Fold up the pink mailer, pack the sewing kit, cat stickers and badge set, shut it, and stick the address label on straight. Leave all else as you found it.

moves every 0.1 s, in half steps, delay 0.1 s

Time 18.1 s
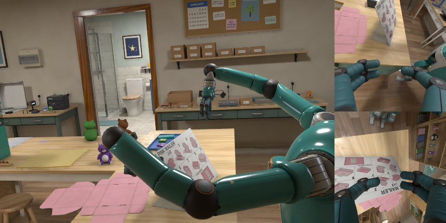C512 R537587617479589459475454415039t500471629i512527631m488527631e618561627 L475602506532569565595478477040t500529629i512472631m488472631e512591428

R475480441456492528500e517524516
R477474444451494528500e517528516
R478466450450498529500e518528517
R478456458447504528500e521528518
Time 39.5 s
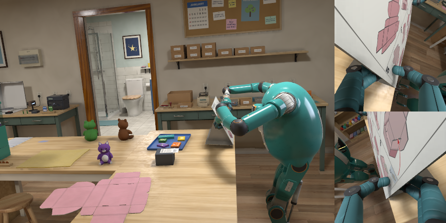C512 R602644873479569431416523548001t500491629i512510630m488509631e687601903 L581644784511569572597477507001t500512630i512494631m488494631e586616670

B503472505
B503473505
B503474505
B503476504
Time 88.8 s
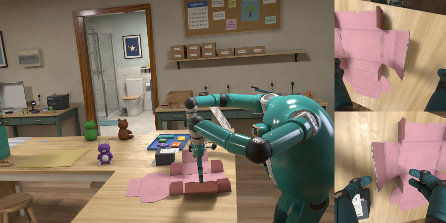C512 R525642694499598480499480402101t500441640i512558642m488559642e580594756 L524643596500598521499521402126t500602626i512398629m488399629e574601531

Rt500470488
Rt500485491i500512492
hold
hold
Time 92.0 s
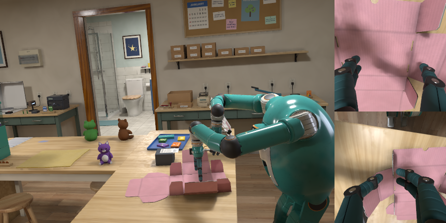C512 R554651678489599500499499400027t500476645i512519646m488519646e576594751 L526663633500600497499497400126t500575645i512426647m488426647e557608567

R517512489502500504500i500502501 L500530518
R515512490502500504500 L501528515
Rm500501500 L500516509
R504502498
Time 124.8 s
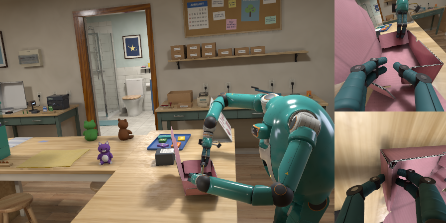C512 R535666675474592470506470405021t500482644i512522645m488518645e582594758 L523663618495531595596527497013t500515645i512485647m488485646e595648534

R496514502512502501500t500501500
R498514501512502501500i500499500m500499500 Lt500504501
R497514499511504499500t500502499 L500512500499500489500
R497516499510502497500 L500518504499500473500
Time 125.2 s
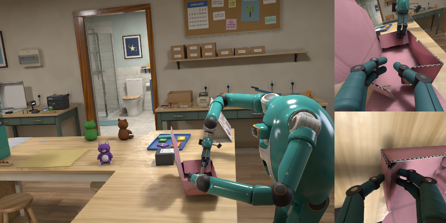C512 R535667675473593475505475403025t500480645i512523645m488519645e580593756 L523663618495531595596527497013t500515646i512485647m488485647e595648534

R497516499510502497500t500501500i500502502m500502502 L500520504499500473500t500504501
R497516499511502499500t500505499i500500501m500500501 L501520502499500485500
R498516496509502500500t500508498i500496500m500496500 L501520497m500502499
R498512496509504500500t500511497i500491498m500492498 Lt500502500
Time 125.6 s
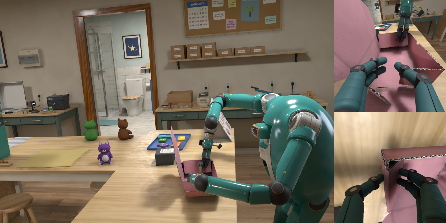C512 R535667675473594481504481402028t500479645i512526646m488522646e577593753 L523663619498532595599515497016t500517646i512485647m488484647e593646535

R498512496i500492499 Lt500501500m500503499
Rt500510497i500493499
Rm500494499 Lt500501500
Ri500495499
Rt500510497 Lt500501500m500503500
Rt500509497 L502516499502500504500t500501500
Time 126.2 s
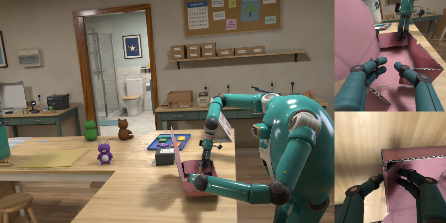C512 R535667674472595484502484401027t500479645i512524645m488520646e576593751 L523663619498533595599515497015t500517646i512485647m488484647e593646535

L502512499500500518500
L500506500502502529500t500501501m500503499
L502498504504506534500
Rt500512496i500494499m500493498 L503494505504510534500m500500499
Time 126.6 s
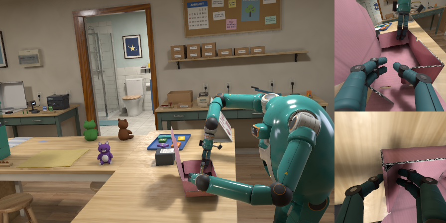C512 R535667674473595484502484401027t500478645i512524645m488520646e576593751 L523663619495533594597525496012t500514645i512485647m488486647e595648535

L502492508504516529500t500503501m500499500
Ri500493499 L501496506502514521500m500498501
L499500503
hold
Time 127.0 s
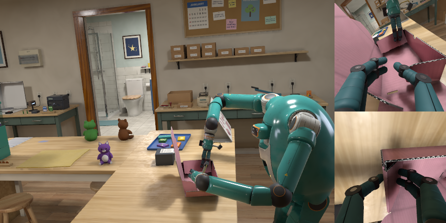C512 R535667674472595484502484401027t500479645i512524645m488520645e576593751 L524661620497529596588547489013t500516646i512485647m488487646e595650537

hold
R497512499501500497500 L498500501m500499500
R497510499495498498500 L502476508499500503500t500506500i500496500m500496500
R498506501488496499500 L505454513498502508500t500507500
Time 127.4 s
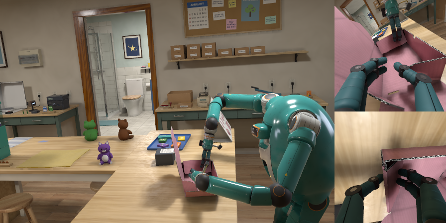C512 R535667674473595484502484401027t500479645i512524645m488520645e576593751 L524661621497529596586549488014t500516646i512485647m488485647e595650537

L504458525495502521500t500503500
R498506501497500499500 L502478538494504531500e489492501
L500490543492506536500t500498500
Rt500510497 L498494544492506536500
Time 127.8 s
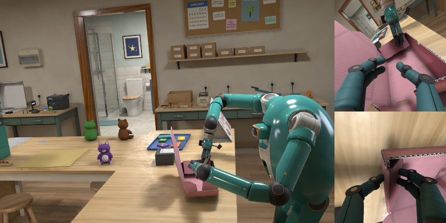C512 R535667674473594479504479402026t500480645i512525646m488520646e577594753 L525653626495532595578560484022t500521646i512482647m488482647e593647536

L499496546492504536500
L499494546492504536500
Rt500509497 L499494546492504536500
L500496547491504539500
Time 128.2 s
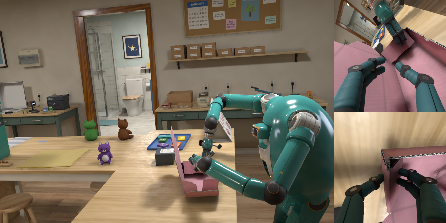C512 R535667674473594478504479402026t500480645i512525646m488520646e577594753 L524652634490536593561576478021t500520646i512482647m488482647e590647539

L499496546490504537500
L499494546492506536500
L499496546492506536500
L497496545492504536500
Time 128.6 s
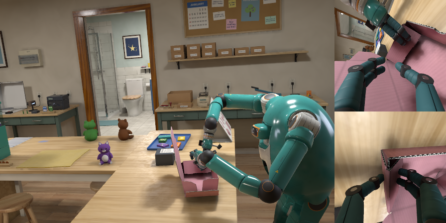C512 R535667674473594479504479402026t500480645i512525646m488520646e577594753 L524650646482538591533589469021t500520646i512482647m488482647e587648543

L495496550492504536500
Rt500508498 L494496557493504533500
L486498571493502526500
L479500588493502522500
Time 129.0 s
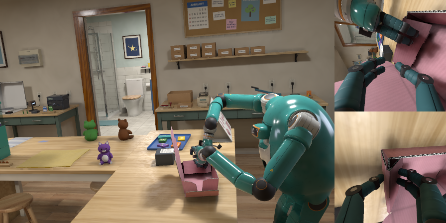C512 R535667674473594479504479402026t500480645i512525646m488520646e577594753 L523649655476538589511592463021t500520646i512482647m488482647e583648549

L475502595494502519500
Rm500494498 L475504590496502518500
Rt500508498i500493498 L483520561498500513500
L491534530498500505500
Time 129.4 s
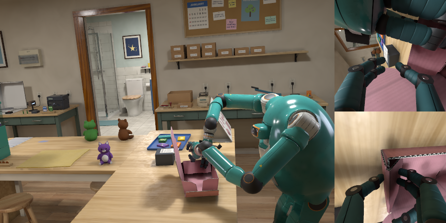C512 R535667674473594478504479402026t500479645i512525646m488520646e577594753 L517649676471538588493591459021t500520646i512482647m488482647e575647565

L495534507
L497522499
L501520497
L501522497
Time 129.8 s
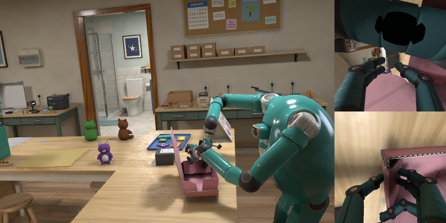C512 R535667674473594479504479402026t500479645i512525646m488520646e577594753 L516654680470537588490590458020t500518645i512482647m488482647e575648569

L501526497t500504501
L502528499t500507502
L502526499t500510503
Lt500514504
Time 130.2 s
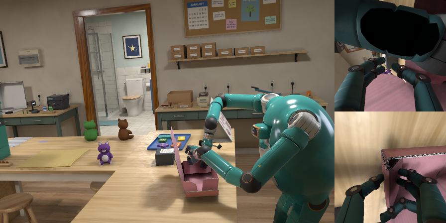C512 R535667674473594479504479402026t500479645i512524646m488520645e577594753 L516656680470537588489590459012t500511643i512482647m488482647e576649568

Lt500516504
Lt500519505
Lt500521505
Lt500522505
Lt500523505
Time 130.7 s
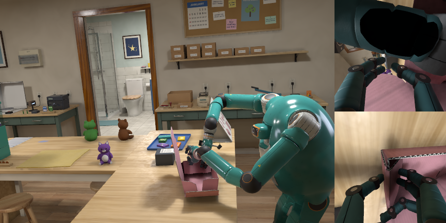C512 R535667674473594479504479402026t500479645i512524646m488520645e577594753 L516656680470537588489590458012t500511643i512482647m488482647e576649568

Lt500524505
Lt500525505
Rt500507499 Lt500526504
Lt500527504
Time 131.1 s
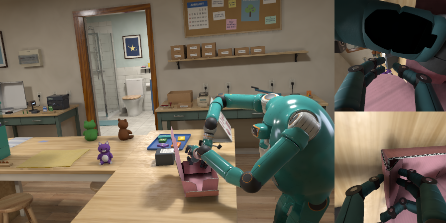C512 R535667674473594479504479402026t500480645i512524646m488520645e577594753 L516655680469537588489590459015t500514644i512482647m488482647e576649568

Lt500527504
Rt500509497i500492498m500492498 L501528497t500530503i500497500m500497500
R499506498t500518493i500485495m500485495 L501510497t500530503
R498504496t500527487i500478492m500478491 L501490493498502496500t500530502
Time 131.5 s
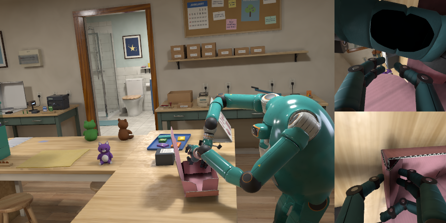C512 R535667674473594479504479402026t500480645i512524646m488520645e577594753 L516654680469536588489590459019t500517645i512481647m488481647e575649569

R499504494499502498500i500477492 L507476478495504496500t500526502
R499502494m500478491 L511472456489506492500
Ri500478492m500477491 L519480433483508489500t500510500
Rt500524489 L523490420480510488500t500501500
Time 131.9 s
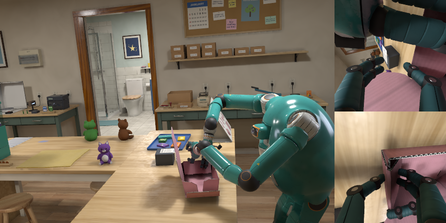C512 R535668673474594479503479402022t500482644i512523645m488520645e577594753 L518649676473542587491589455045t500541647i512479647m488479647e573645565

L528494415477510487500t500483499
L528496415476510485500t500479499
L528496415476512485500t500482499
L528498415476512485500t500490499
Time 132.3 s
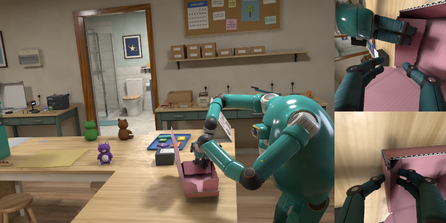C512 R535668673473594479503479402022t500482644i512523645m488519646e577594752 L523648658483557580495581441036t500532647i512479647m488479647e573637551

L528498415476512485500
L526498416475512486500t500498499
L515500413474510489500
L501504411474508489500
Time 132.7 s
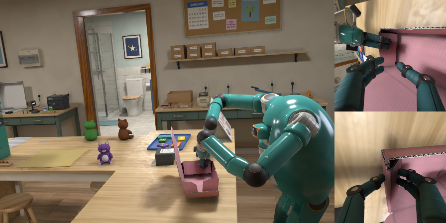C512 R535668673473594479503479402022t500482644i512523645m488519646e577594752 L530647639495571570497570429027t500523646i512479647m488479647e574628541

L479508414472504494500
L461514419472502499500
L453518419472502499500
L451518420472500499500
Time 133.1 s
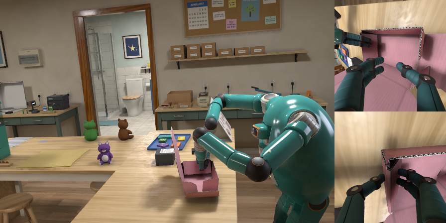C512 R535668673473594479503479402022t500482644i512523645m488519646e577594752 L526648620501584555497555416026t500522645i512479647m488479647e574620536

L458524420469500501500
L473534424467500502500
L486544435470500502500
L494554451476500501500
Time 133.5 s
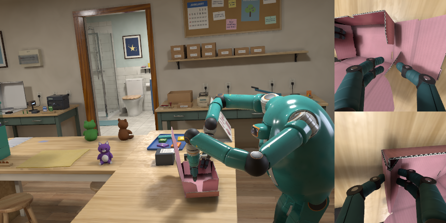C512 R535668673473594479503479402022t500482644i512523645m488519645e577594752 L518653605501593538497538407026t500522645i512479647m488479647e573615535

L498556483487500500500
L500550513
L502532538504500500500
L502514551507500501500
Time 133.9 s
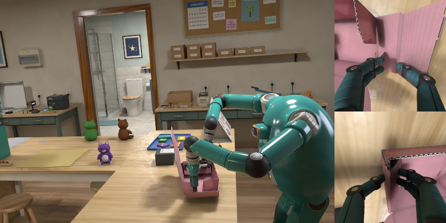C512 R535668673474594479503479402022t500482644i512523645m488519645e577594752 L517665598501597524497524403026t500522645i512479647m488479647e573617535

L501506558507498501500
L503502553506500499500
L501484515504500500500
L499464476
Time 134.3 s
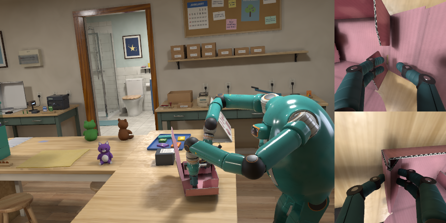C512 R535668673474594479503479402022t500482644i512523645m488519645e577594752 L518667609501596529497529404026t500522645i512479647m488479647e571620541

L497454456
L500458457e510470472
L499476473
L500492491
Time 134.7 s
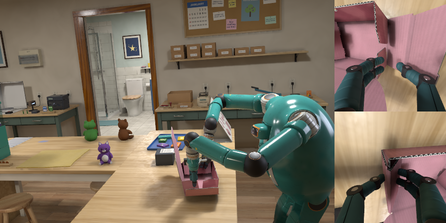C512 R535668673473594479503479402022t500482644i512523645m488519645e577594752 L517658602500595530497530405026t500522645i512479647m488479647e572616536

hold
hold
Rt500523490i500478491m500477490
L503498505503494494500t500498499i500502499m500502499
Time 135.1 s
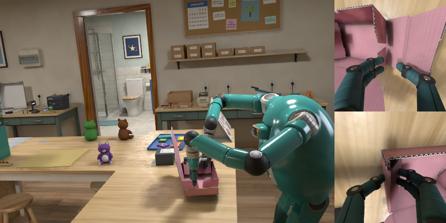C512 R535668673474594479503479402022t500482644i512523645m488519645e577594752 L517657601501595530497530405026t500522645i512479647m488479647e573615535

L508492511511484483500t500493498i500506498m500506498
L513488516517478477500t500498499i500502499m500503499
L517488518518476475500t500493498i500505499m500506499
L517488518516476475500t500502501i500499501m500499501
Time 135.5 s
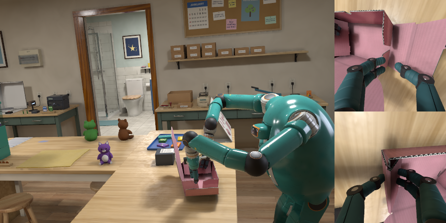C512 R535668673474594479503479402022t500482644i512523645m488519645e577594752 L519655603507593537510537407018t500518644i512482645m488483646e573616536

L515488519516476475500t500498500i500501500m500501500
L515488519518476475500t500504502i500498501m500497501
L515488519518476475500t500502501
L515490519516476475500
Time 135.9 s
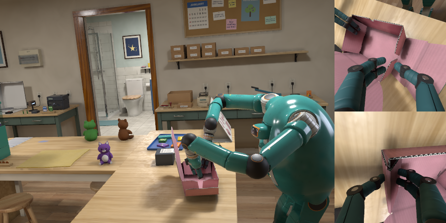C512 R535668673474594479503479402022t500482645i512523645m488519645e577594752 L523652608515585551534544417017t500517644i512483646m488483646e574618536

L512492519516476475500
L509498518518474475500
L506500515518474475500
L504502512517476477500
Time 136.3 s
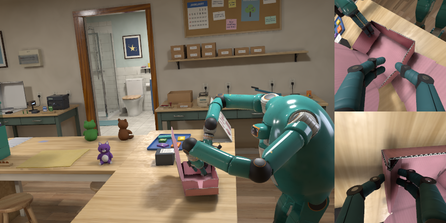C512 R535668673474594479503479402022t500482645i512523645m488519645e577594752 L526651612519574565557546431020t500519645i512482646m488481646e576623535

L503504510517476477500
L501506511518476475500
L501508511518476475500
L499508512516476475500
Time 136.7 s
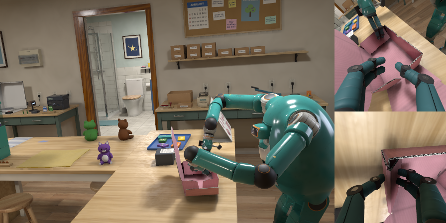C512 R535668673474594479503479402022t500482645i512523645m488519645e577594752 L526651615518561577576541449021t500519645i512482646m488481646e580628533

L499508512516476475500
L499508512519476476500
L501508511519476476500
L501510511516476475500e527524490
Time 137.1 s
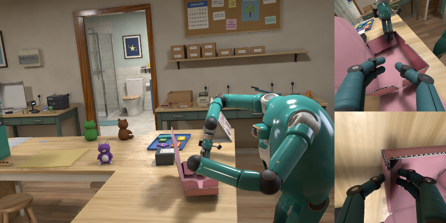C512 R535668673474594479503479402022t500482645i512523645m488519645e577594752 L526652618513547587590532470021t500519645i512482646m488481646e584634533

L501510511516474475500e527522490
L500518509516478478500
L499532507512484485500
L498534505507492492500
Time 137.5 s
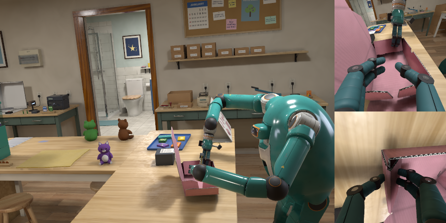C512 R535668673474594479503479402022t500482645i512523645m488519645e577594752 L526655620504534594598518489021t500519645i512482646m488481646e590640531

L500518504
hold
hold
hold
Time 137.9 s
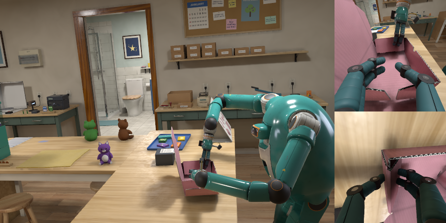C512 R535668673474594479503479402022t500482645i512523645m488519645e577594752 L526659621502531595599514493021t500519645i512482646m488481646e592643532

Rt500512496i500488496m500488496 L500506500
Rt500501500i500499500m500499500 L500512500
R500500500t500499500i500501500m500501500 L500514500
R499498498 L500514500
R499496498500498500500 L500512500
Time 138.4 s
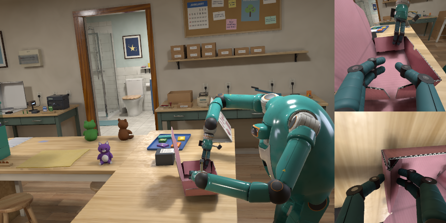C512 R535667673474594479503479402026t500480645i512525646m488521646e577594752 L526661621502531595599514493021t500519645i512482646m488481646e592644533

R499494498 L500512500499498498500
R498494496 L499514498
R498494496500498500500t500503499i500497499m500498499 L500516500
Rt500504499 L502520499t500502500
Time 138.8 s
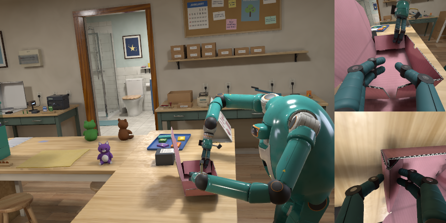C512 R535667673474594479504479402028t500478645i512526646m488522646e577594752 L526662621501531595599514494020t500519645i512482646m488481646e592644533

R497496499m500497499 L502522499t500502501
Rt500505498i500496499 Lt500503501
Rt500505498
Rt500506498m500497500 Lt500503501
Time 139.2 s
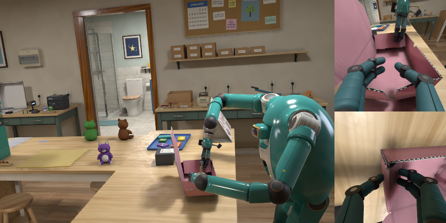C512 R535666672474594478504479402028t500478645i512525645m488521645e576593752 L525663621501532595599514494020t500518645i512482646m488481647e592644534

Ri500496499
Rt500502500i500499501m500500501 Lt500504501m500501500
Rt500505499i500498500m500498500
Rt500505499
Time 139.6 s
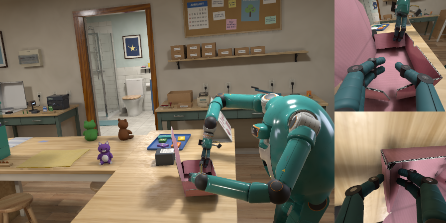C512 R535666672474594478504479402027t500479645i512525646m488521646e576593752 L525663621501533595599514494021t500519646i512482646m488481647e592644533

Rt500505499
Rt500503499i500499500m500499499 L505518502t500495500i500504500m500505500
Rt500502500m500499500 L507518501
Rm500500499 Lt500495500i500504500m500505500
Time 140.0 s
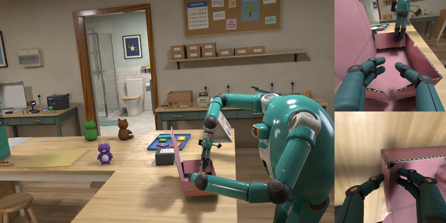C512 R535666672474594478504479402027t500479645i512525646m488521646e576593752 L525663621501533595599514494019t500518646i512482646m488482647e592644533

Rt500501499i500500501m500500501 L506518499t500495500i500504500m500505500
Rt500502499 Lt500496500i500504500m500505500
L505518502t500496500i500504500m500505500
Rt500502500i500499500 L505516502t500496501i500504501m500506500
